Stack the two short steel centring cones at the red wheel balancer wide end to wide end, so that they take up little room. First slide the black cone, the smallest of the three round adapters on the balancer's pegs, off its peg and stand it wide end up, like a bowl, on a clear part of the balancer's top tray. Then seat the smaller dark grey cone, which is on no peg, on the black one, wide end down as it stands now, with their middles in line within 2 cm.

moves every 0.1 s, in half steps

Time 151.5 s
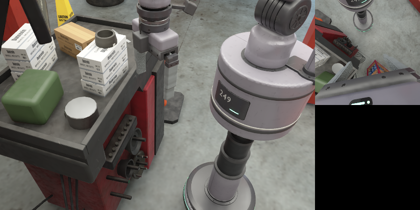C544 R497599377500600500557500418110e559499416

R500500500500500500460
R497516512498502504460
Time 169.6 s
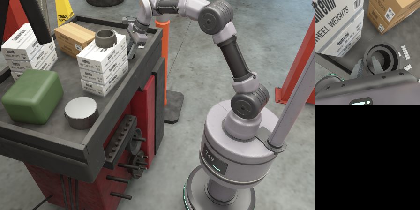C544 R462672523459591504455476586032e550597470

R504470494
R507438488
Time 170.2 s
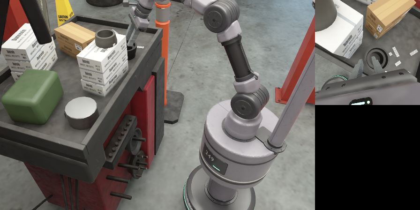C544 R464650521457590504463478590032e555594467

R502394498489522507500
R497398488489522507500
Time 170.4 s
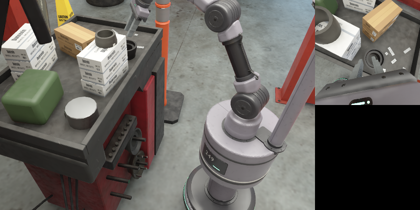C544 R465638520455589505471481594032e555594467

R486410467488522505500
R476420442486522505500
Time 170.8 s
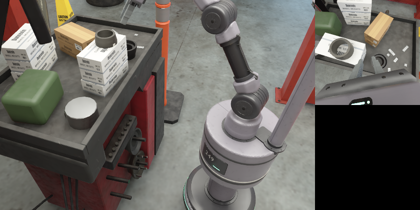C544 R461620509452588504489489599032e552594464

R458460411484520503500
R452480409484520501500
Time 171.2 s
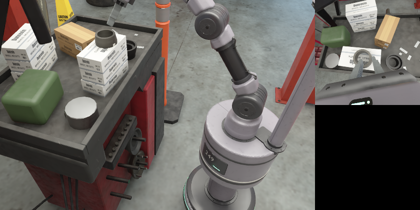C544 R451614489451587501504501600032e545597459

R462510437488512499500
R473512456492508499500
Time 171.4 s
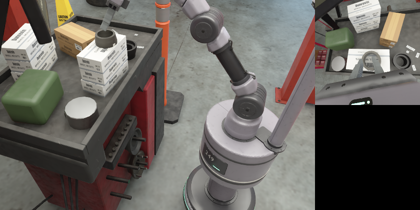C544 R446615482452588500510506599032e541599457

R486508475494504500500
R491504487496502500500
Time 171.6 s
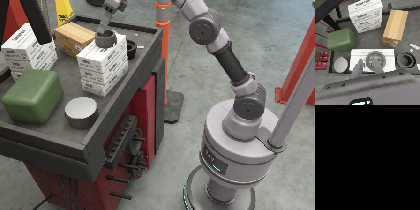C544 R445616479453588499512508599032e540599456

R494502494
hold
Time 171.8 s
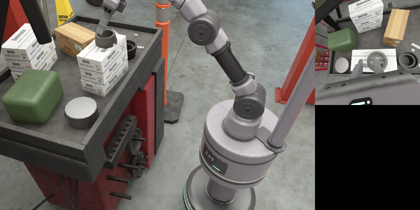C544 R444616478453588498512508599032e539600456

hold
hold
R500514498
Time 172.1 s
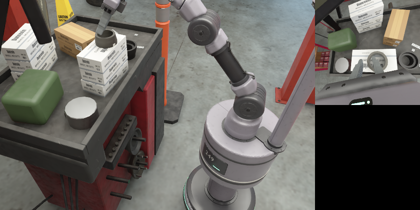C544 R444616478453588498512509599032e539600456

R498530494
R500534494
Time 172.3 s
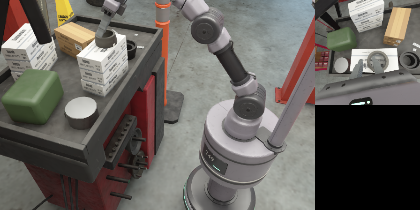C544 R444620477453588498512509599032e542597455

R500534496
R500532498
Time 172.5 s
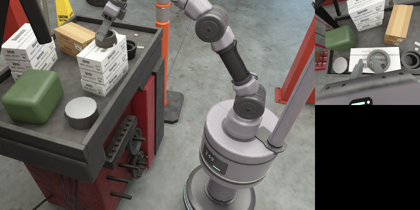C544 R444624477453588498512509599032e545595453

R500526498
R500516498
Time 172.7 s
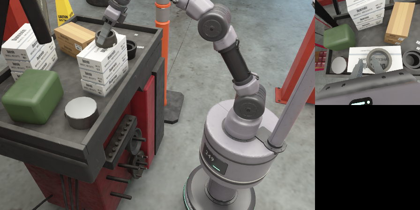C544 R444627477453588498512509599032e547594453

hold
hold
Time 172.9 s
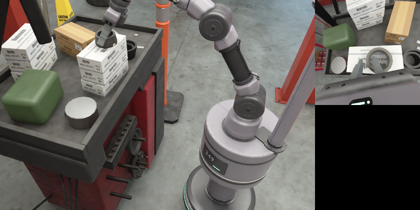C544 R444627476453588498512509599032e547593452

R500500500500500500468
hold
hold
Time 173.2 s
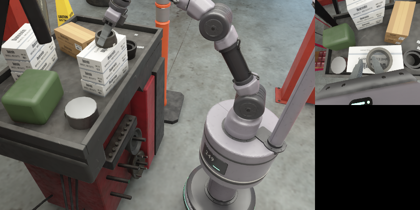C544 R444627476453588498512509599032e547593452

hold
hold
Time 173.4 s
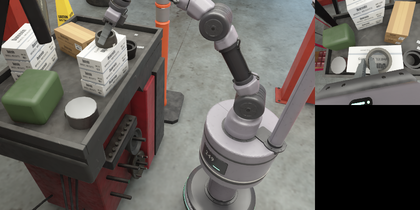C544 R444627477453588498512509599014e547593452

hold
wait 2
R500492500
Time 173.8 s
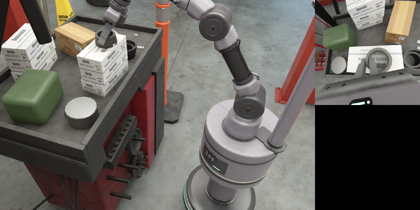C544 R444627477452588498512509599014e547593452

R500484500
R502468504502500502500
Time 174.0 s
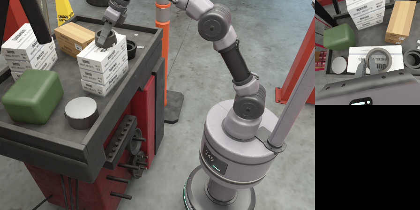C544 R444627476453588497512510599014e546594453

R505456514504500504500
R515454543508502505500
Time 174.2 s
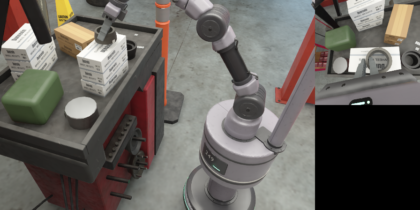C544 R444622478452588498512509599014e545595454

R525466572510504505500
R532478590510506505500
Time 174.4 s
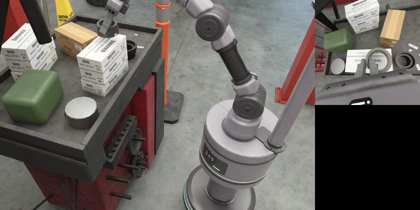C544 R446619485450587501513507599014e546595456

R532488596510506503500
R532500598510506503500
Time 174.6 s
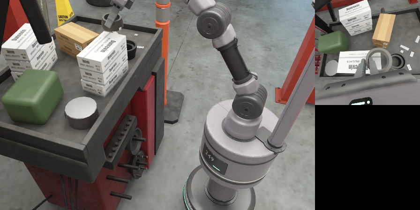C544 R450618496449586504515504599014e547596460

R530512598508506503500
R528532588504506500500
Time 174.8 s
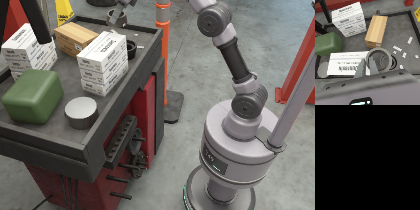C544 R453619507448585507517502598014e549596464

R519556573500504496500
R512574559498504496500
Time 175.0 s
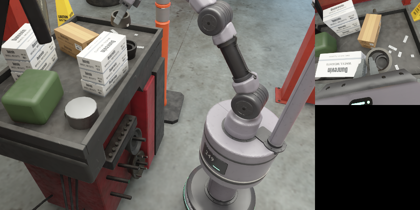C544 R455626515450586507518503598014e549597467

R509584545496502496500
R506580528494502496500
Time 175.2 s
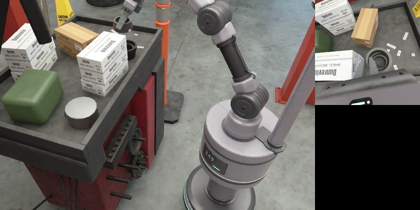C544 R456636521451587505519505598014e549598469

R503572516494502496500
R501556508496500498500
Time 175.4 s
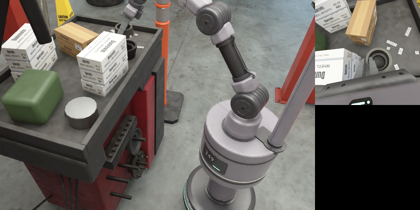C544 R456645523452588503520508598014e549599471

R504538502498500498500
R504520500
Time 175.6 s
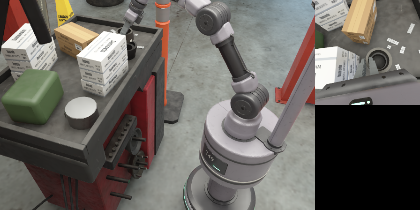C544 R456649524453588501520510598014e549599472

R502510498
hold
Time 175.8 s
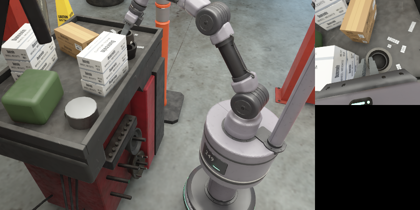C544 R456651524453588501520510598014e549599472

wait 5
R502494500
hold
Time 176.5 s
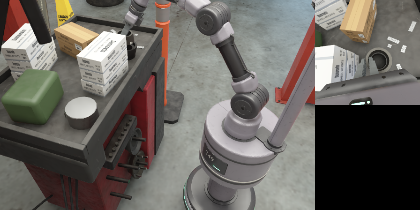C544 R456651523453588501520509598014e549599472

hold
R500510502
R500524502
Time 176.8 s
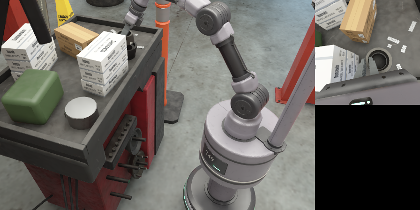C544 R456653524453588501520509598013e549599472

R500526502
R502520500
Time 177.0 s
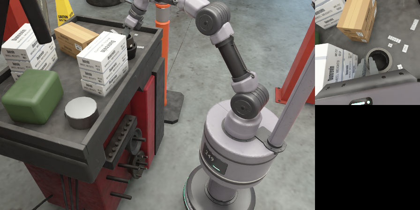C544 R455656524453588501520510598013e549600472

R502516500
R502514498
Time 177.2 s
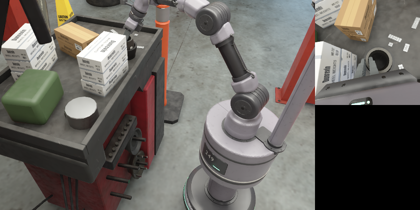C544 R455659524453588501520510598013e549600472

R502512500
R502512500500500500516
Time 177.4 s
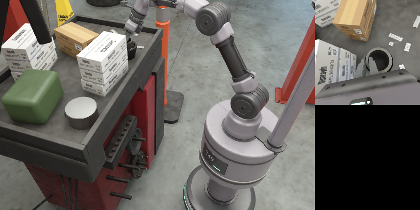C544 R455661524453588501520510598013e549599472

R502506500
hold
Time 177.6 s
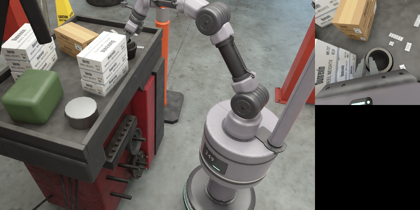C544 R456661524453588500520510597023e549600472

hold
hold
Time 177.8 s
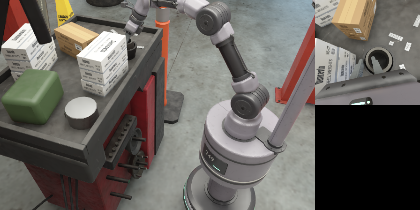C544 R456662524453588501520510598029e549599472

hold
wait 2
R500502500
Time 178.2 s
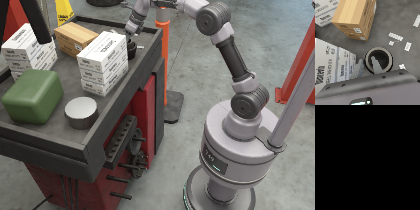C544 R456662524453588501520510598029e549599472

hold
hold
hold
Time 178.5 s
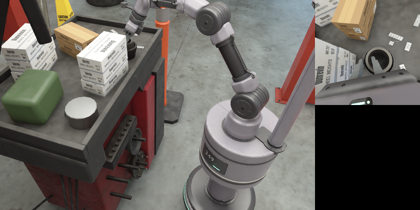C544 R456662524453588501520510598029e549599472

R512474501
R526446500500500500540
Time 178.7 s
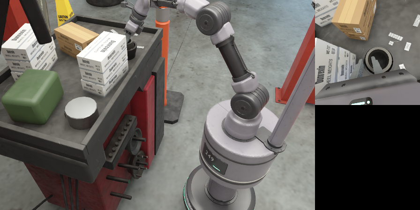C544 R457660524453588501520510598029e550599472

R536426498
R536420500
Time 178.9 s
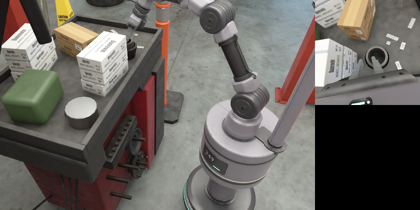C544 R461652524453588501520509598041e553597470

R534416500
R532416500
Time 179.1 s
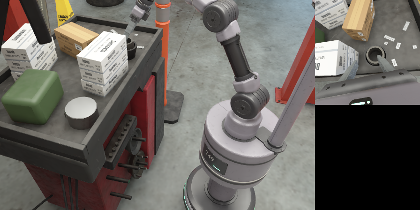C544 R464642524452588501520509598069e555595470

R526428498
R518446499
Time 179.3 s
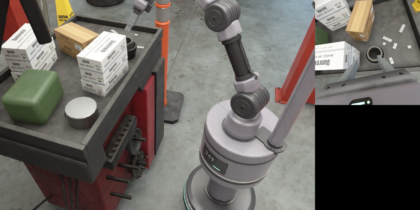C544 R467634524452588501520509598069e556595470

R508470501
R502492500
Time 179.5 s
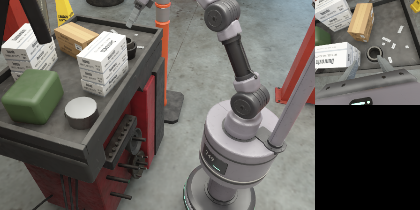C544 R469630524453588501520509598069e555595470

hold
hold
